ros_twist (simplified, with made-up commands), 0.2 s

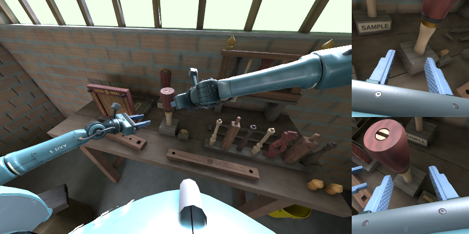R 544 30 236, 65 41 -64, 53 -85 0, 61. L 522 204 135, 70 -63 -34, -68 -74 -1, 50. Base. Camera 112 8 538, 74 7 -67, 9 -100 0

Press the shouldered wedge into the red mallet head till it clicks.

right_twist: {linear: {x: -0.025, y: -0.016, z: -0.077}, angular: {x: 0.00, y: -0.03, z: -0.69}}
right_gripper: {position: 0.048}
left_twist: {linear: {x: -0.013, y: 0.030, z: 0.014}, angular: {x: 0.00, y: 0.00, z: 0.00}}
left_gripper: {position: 0.050}
cmd_vel: {linear: {x: 0.000, y: 0.000}, angular: {z: 0.00}}
